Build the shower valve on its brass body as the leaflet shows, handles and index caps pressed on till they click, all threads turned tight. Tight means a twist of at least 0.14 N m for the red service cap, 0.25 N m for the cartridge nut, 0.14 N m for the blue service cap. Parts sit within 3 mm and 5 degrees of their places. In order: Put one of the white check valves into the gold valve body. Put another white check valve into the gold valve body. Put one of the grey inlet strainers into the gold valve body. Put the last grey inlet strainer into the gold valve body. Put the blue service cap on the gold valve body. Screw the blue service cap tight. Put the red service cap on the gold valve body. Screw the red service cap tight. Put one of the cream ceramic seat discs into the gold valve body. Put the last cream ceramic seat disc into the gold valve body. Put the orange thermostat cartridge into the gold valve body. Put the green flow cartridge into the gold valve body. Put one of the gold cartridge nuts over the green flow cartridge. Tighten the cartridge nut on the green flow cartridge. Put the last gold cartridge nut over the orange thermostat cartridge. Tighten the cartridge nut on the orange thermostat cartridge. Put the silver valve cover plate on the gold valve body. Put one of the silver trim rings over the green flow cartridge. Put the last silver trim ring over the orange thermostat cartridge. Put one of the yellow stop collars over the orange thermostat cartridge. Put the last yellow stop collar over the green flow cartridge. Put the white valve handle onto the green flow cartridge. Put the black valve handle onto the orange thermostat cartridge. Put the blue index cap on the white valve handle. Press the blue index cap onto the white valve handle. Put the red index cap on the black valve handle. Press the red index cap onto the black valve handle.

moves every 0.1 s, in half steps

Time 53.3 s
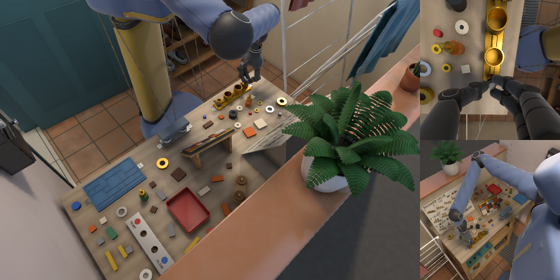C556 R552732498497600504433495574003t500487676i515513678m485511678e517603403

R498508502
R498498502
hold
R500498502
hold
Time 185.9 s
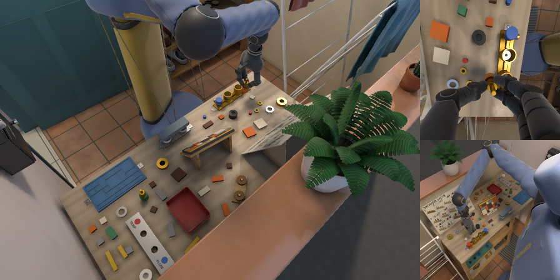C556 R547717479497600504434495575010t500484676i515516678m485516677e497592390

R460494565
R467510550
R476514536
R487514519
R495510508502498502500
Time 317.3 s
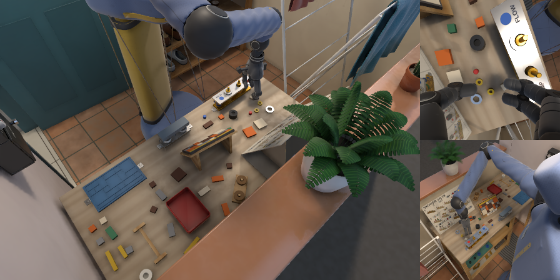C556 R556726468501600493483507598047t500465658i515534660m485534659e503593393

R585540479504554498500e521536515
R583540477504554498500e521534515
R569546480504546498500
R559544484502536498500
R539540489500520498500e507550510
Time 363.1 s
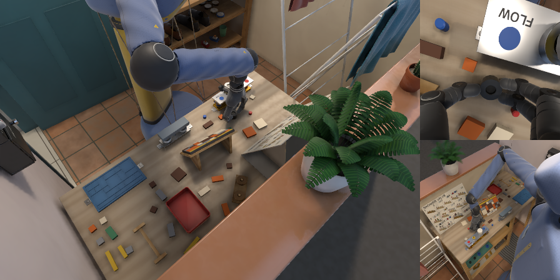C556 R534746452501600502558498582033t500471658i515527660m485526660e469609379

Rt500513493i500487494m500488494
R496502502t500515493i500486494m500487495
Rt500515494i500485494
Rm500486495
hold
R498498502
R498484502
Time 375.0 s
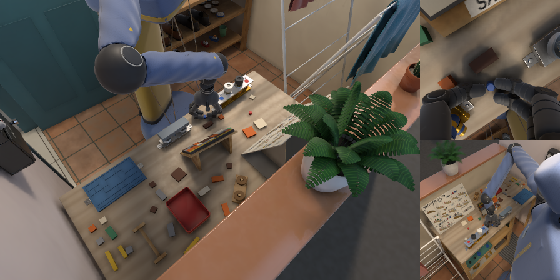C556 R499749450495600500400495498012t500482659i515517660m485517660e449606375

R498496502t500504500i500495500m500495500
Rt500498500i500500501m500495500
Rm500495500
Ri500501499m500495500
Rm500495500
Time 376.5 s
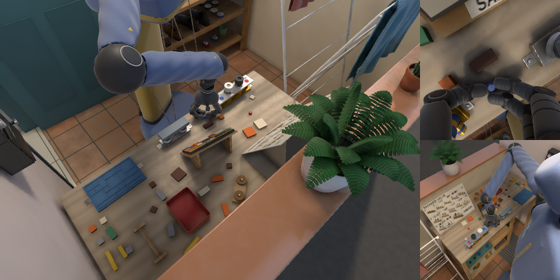C556 R499748450495600500400495498004t500484658i515516660m485506658e449606375

R500460504500502500500i500494498
R505434510500510500500
R511414515498520500500e494464496
R526406524498536500500e516456501
R538414536498546502500
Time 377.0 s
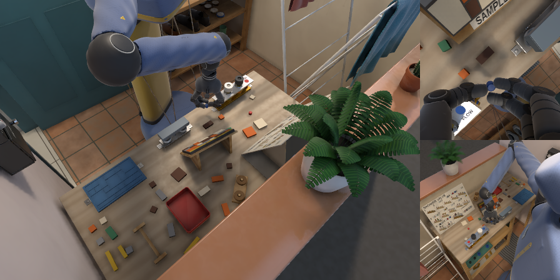C556 R503729454496600501402496518003t500484658i515515660m485505658e448598374

R553428549498552504500
R562444558498554504500
R568458566498554502500
R568470566498552502500e600486526
R566480562500546502500e588490526
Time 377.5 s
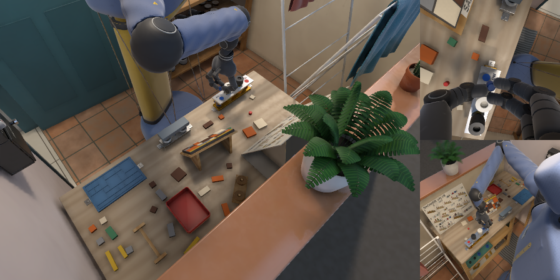C556 R520717469494600502421494561003t500484658i515515660m485505658e473593379

R558486556500540502500
R543494545500528500500
R532502532500514498500
R517508519t500504499i500494497
R507508510t500502500i500495498m500501501
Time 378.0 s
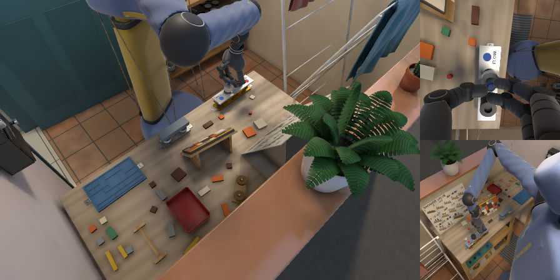C556 R529718477494600503433494574003t500484658i515515660m485505658e488593385

R500506504500500500500
R500502502
hold
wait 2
R496498502
R494498500
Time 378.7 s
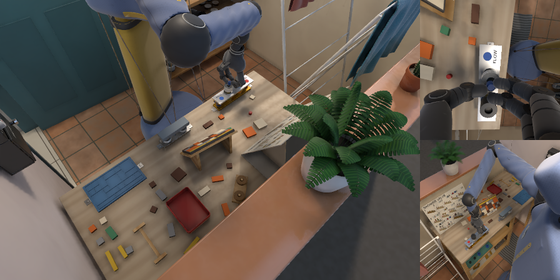C556 R529719477494600503433494574004t500484659i515515661m485506659e488594385

R494500500i500495497
R496502500e490498493
R498502502e494500496
R498504502500500500500e492504497
R500504504t500503499e492504495
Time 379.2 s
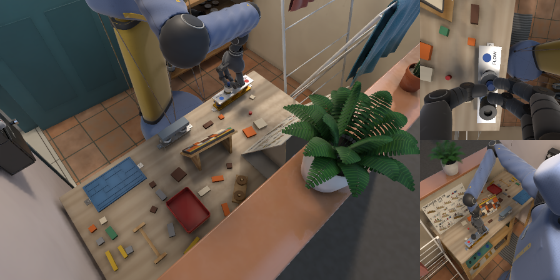C556 R528720477494600504433494574004t500484659i515515660m485506659e488594385

R498508502e494508498
R498510502e494506496
R498510502m500499500e494510498
R498498502t500503499i500494497
R498496504m500499499
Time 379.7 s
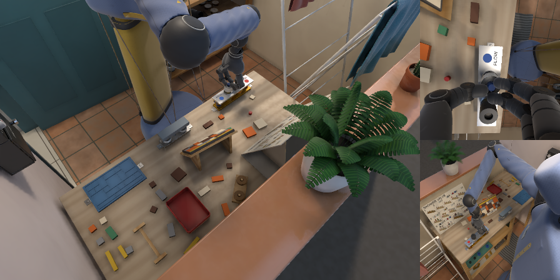C556 R528722477495600503433494574003t500485658i515515661m485505659e488595385

hold
Rt500504498i500493496m500499499
hold
hold
Rt500503499i500494497
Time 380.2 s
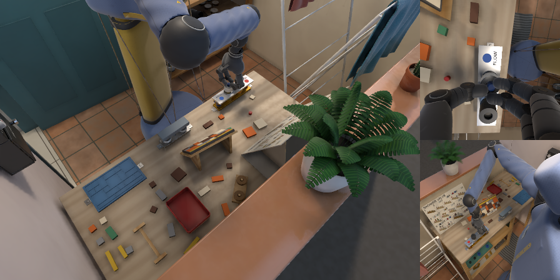C556 R528722477494600504433494574002t500485659i515515660m485504658e488595385

Rt500501499i500497499
Rt500499500i500501500m500501500
Rt500498500i500502500m500502500
Rt500497500i500503500m500504500
Rt500496500i500504500m500505500
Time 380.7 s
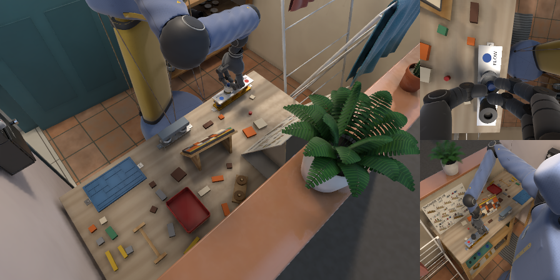C556 R528722477494600504433494574006t500483659i515516660m485506658e488595385

Rt500494500i500505500m500512501
Rt500494501i500502500m500511502
hold
Rt500499500m500504501
hold
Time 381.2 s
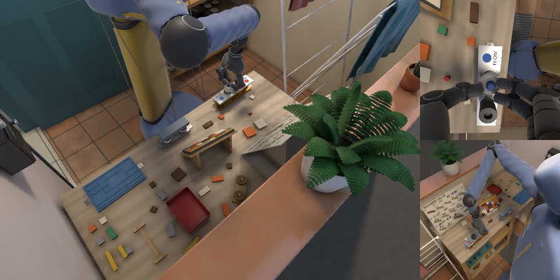C556 R528722477495600504433494574019t500477659i515520660m485518660e488595385

R500496502
R500494502t500502500m500501500
R498486504
R498478504
R493478508
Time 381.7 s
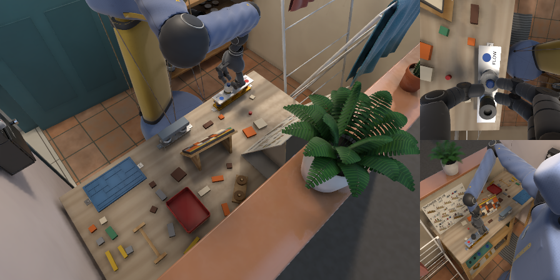C556 R528719477495600504433494574018t500479659i515520660m485519660e488594385

R483484513
R479494517
R479500517
R485502511
R492500506
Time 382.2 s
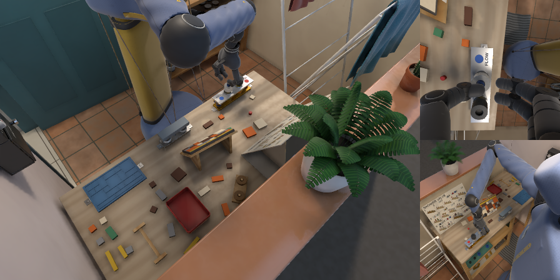C556 R524718480495600504433494574018t500479659i515520660m485519660e488594385

hold
hold
hold
R498502502
R498506502
R498508502
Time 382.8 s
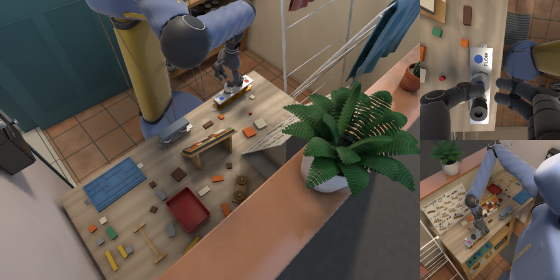C556 R523719480494600504433494574018t500479658i515520660m485519660e488595385

R500510502
R498512502
R498514504
R496516504t500498503
R496518504
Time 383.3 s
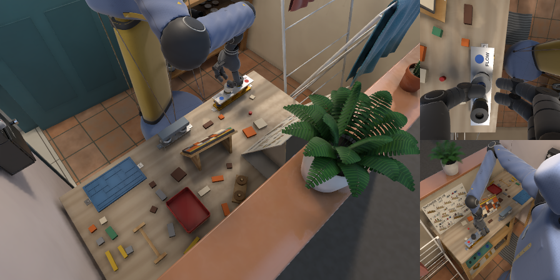C556 R524721480495600503433495574016t500481655i515520660m485519660e489596385

R498498502500500500500t500497505
R496496504t500496507
R498500504502500502500
hold
Rt500497504
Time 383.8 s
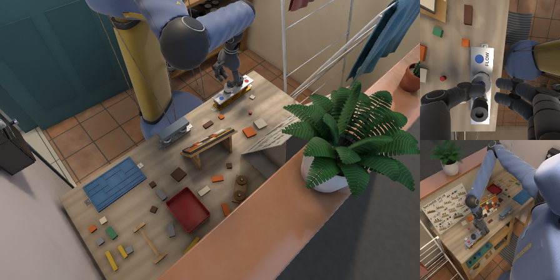C556 R524720480496600503433495574017t500480658i515520660m485519660e488596385

Rt500496504
R498502504t500494504i500501500m500502500
R502490500
R512478493t500494504
R537480476500492502500t500496502
R561490458500484500500t500501498
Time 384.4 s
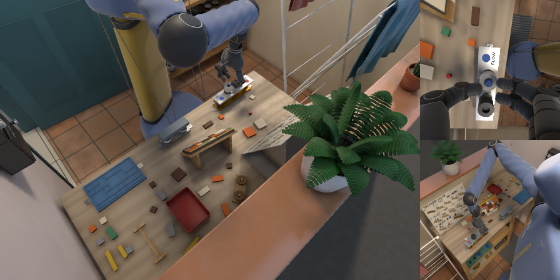C556 R529717476495600503430494571024t500474662i515521660m485521660e487594385

R573504449502480500500t500503497e490490497
R573516447502476498500t500503497e496494498
R571526449500474498500
R569536449500474498500
R561548458500474496500
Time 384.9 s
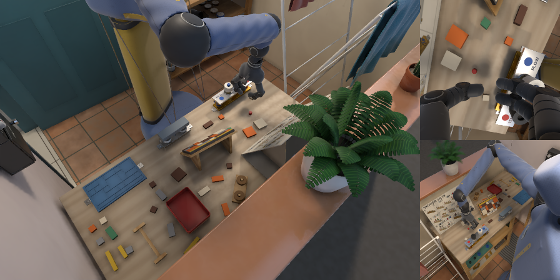C556 R549724462494600503416493554022t500477659i515521660m485521660e488594385

R550562465500474496500
R535566476500478496500e515532509
R521566485500484496500e513532509
R508554494498490496500e508526505
R500544500
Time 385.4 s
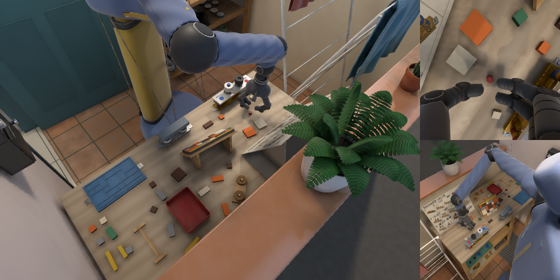C556 R556741457495600502408494540021t500477659i515521660m485521660e493601388

R498526504500500498500
R498514502
R498508502
hold
hold
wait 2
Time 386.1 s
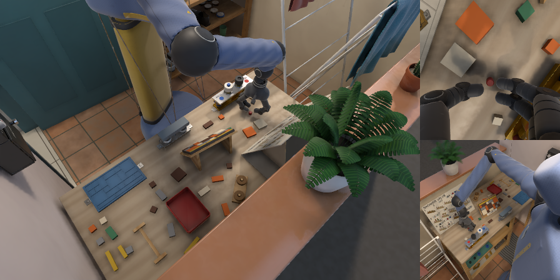C556 R556744457495600503409495540021t500477659i515521660m485521660e493604388

R500500502
R500504502
R500510502
R498514502t500504500i500495500m500496500
R498514502t500505500m500495500
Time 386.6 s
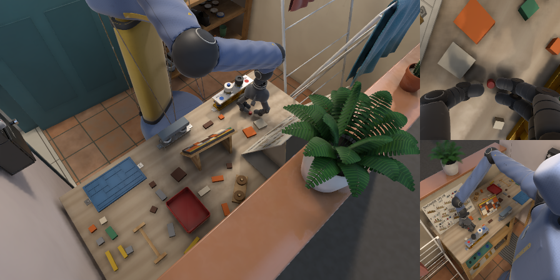C556 R556747457495600503409495540018t500479659i515519660m485520660e494605388

R498510504i500495500m500495500
R498506504t500504500i500495500m500495500
R498502502t500503500i500495500m500495500
Rt500499500i500499500m500495500
Rm500495500
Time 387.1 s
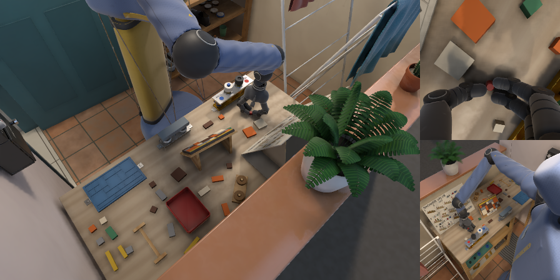C556 R556748457496600503409495540009t500482659i515514661m485512660e494607389

Ri500500499m500495500
Rt500501500i500499500m500498500
Rt500503499i500498499m500500499
hold
Rt500503498i500497499m500500499
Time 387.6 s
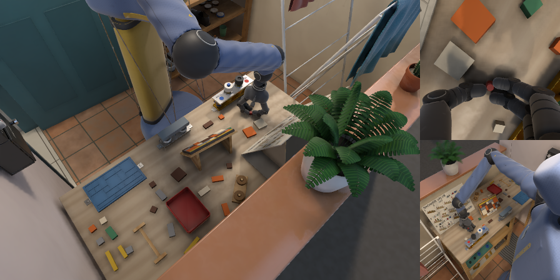C556 R556749457496600503409495540007t500483659i515514660m485510659e494607389

Rt500503499
Ri500496499m500499500
hold
hold
R500480504i500496498
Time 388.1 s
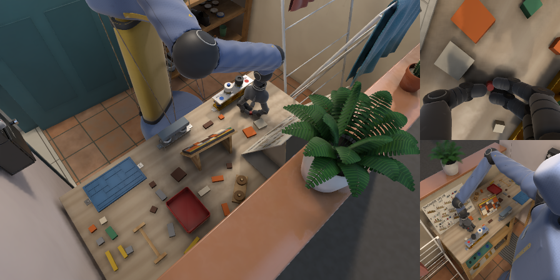C556 R556748457495600503409495540006t500483659i515514661m485509659e494607389

R498456504
R495424512498508500500t500503499i500495498m500499500
R489402523498516502500e494448492
R485396541498524502500t500504498
R478408560498528502500i500494497m500499499
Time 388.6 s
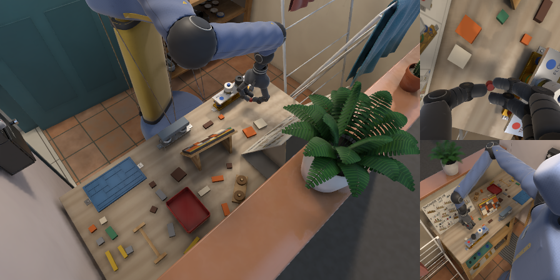C556 R553727463496600502415495552005t500483659i515514661m485508659e492597387

R469428578498532504500t500505498m500499499
R464448591500532504500m500498499
R462466593500530504500i500493497
R465478584500526504500e542500523
R472490568500518502500e537498522
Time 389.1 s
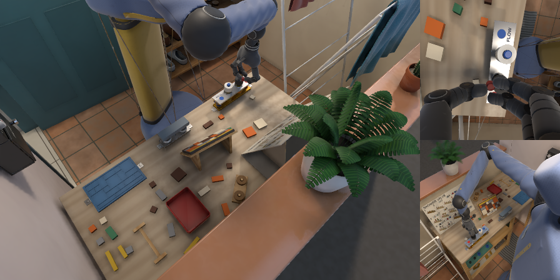C556 R544717484495600503431494572004t500484659i515515661m485506658e501594392

R479498549500510502500e527506518
R486506531
R495508514
R496512506
hold
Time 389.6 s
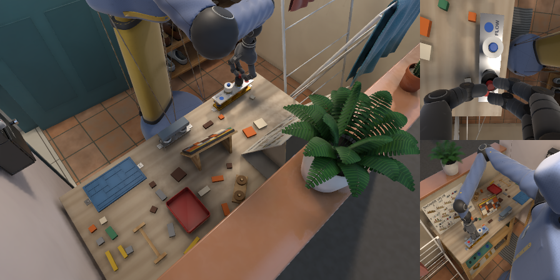C556 R542719489494600504433493574004t500484659i515515661m485506658e506595395

R498498502
R498498502
hold
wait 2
R496502504
R496504504
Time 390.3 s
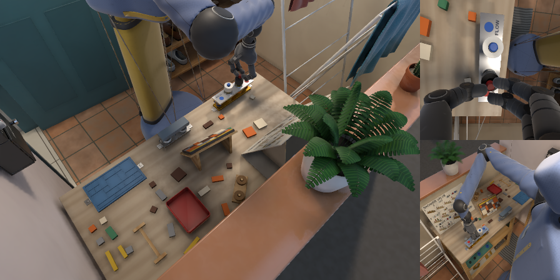C556 R542719489494600504433493574004t500484659i515515661m485506658e506596395

R496506504
R498506502
R498508502
R498510502
R498508504
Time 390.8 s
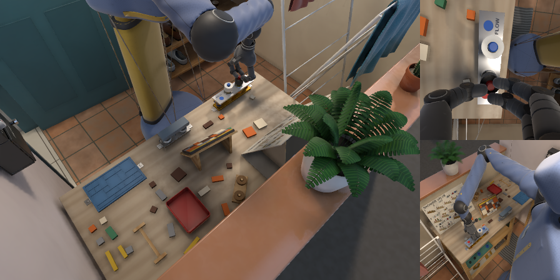C556 R542722490494600504433493574004t500484659i515515661m485506658e506598395

R498498502
Ri500492495
hold
hold
R500498504
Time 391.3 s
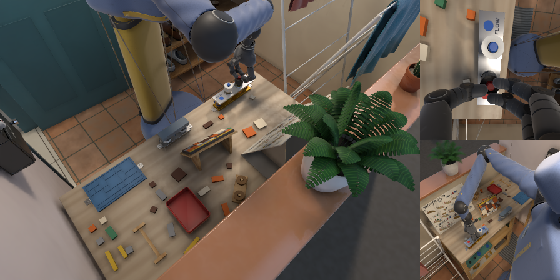C556 R542722490494600504433493574004t500484659i515515661m485506658e505598395

hold
Rt500503498i500492496
Rt500502499i500496498
Rt500499500i500501500
Rt500498500i500502500m500502500
Rt500497500i500503500m500504500
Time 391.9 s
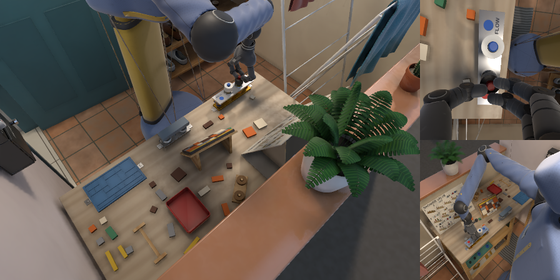C556 R542722490494600504433493574005t500483658i515516662m485506658e506598395

Rt500495500i500504500m500505500
Rt500494500i500505499m500510501
Rt500494501i500502499m500509502
Rm500508502
hold
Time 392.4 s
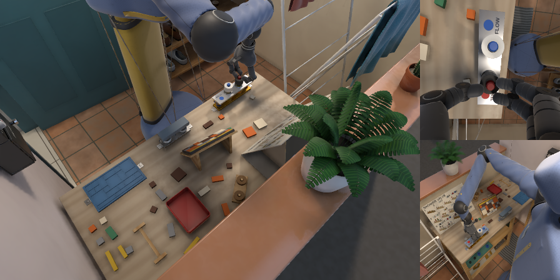C556 R542722490494600504433493574019t500477658i515520661m485517659e506598395

hold
R498496502
R498492502
R498484502t500501500
R498478502t500503499
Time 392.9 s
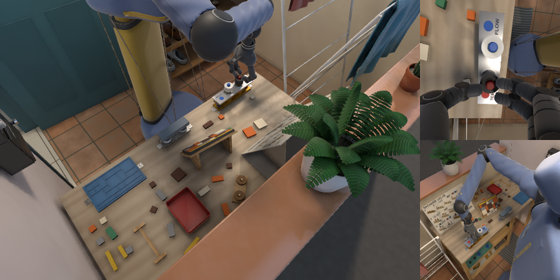C556 R542720490494600504433493574021t500476659i515520661m485519660e505597395

R493480508e500482500
R483486513t500502500e502478500
R479492517e510480503
R479500517e510486503
R487502511e504490504
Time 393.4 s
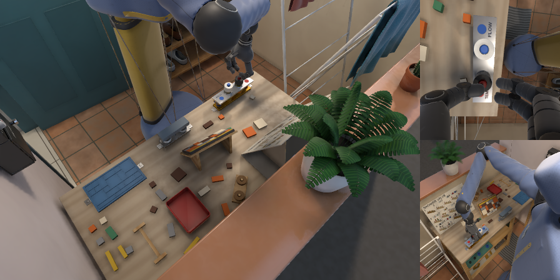C556 R538718492494600503433494574018t500479659i515520661m485519660e508592396

R494500506
R498498502500500500500
hold
R498498502
R498502502
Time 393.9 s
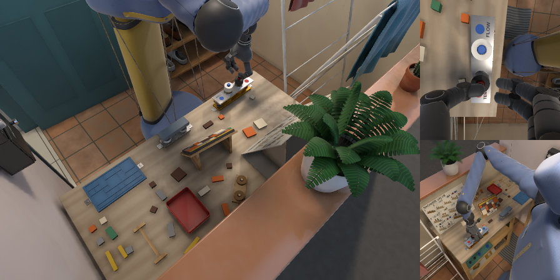C556 R537718493494600504433494574018t500479659i515520661m485519660e508591396

R498506502
R498510502
R498510504
R498510504
R498514504
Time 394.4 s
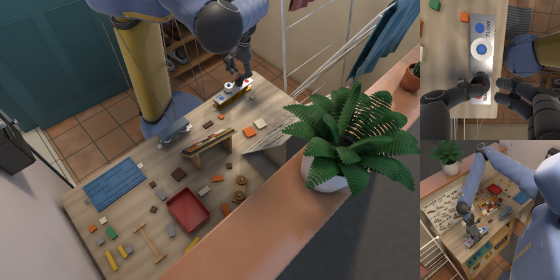C556 R537720492495600503433494574017t500480657i515520661m485519660e508593396

R498516504
R496516504t500498504
R500498502500500500500
R498496504t500497506
Rt500496505
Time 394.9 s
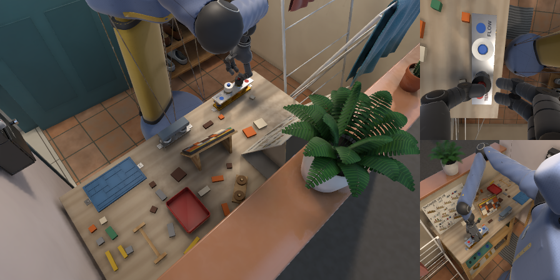C556 R538720492496600502433495574016t500481657i515520661m485519660e509593397

R496502504t500496505
hold
Rt500496504
Rt500496504
R498492504502498502500
R496472504t500495504m500501500
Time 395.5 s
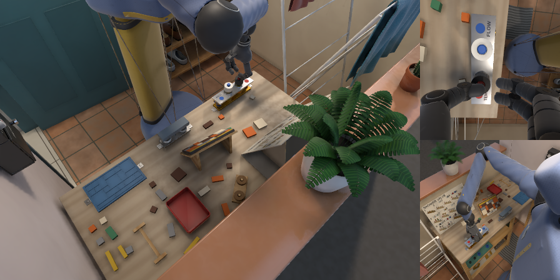C556 R537719492495600503433495574019t500479660i515520661m485519660e508592396

R498442504t500487502i500509499m500510500
R498410504t500485500i500517503m500518504e483438491
R498394504t500485506i500524516m500524516e482426493
R498392504t500485513e482424497
R500410504m500510510e484428501
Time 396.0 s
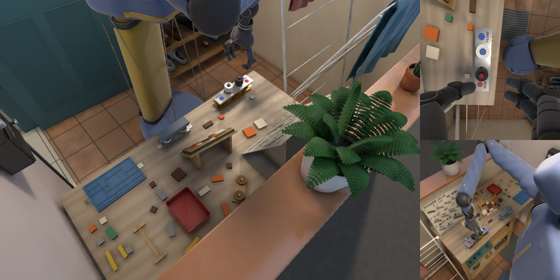C556 R537698493495600503433494574063t500458669i515543674m485543673e505577395

R500434504m500502503e488426505
R500462502e490446505
R500480504e494474502
hold
R498496502
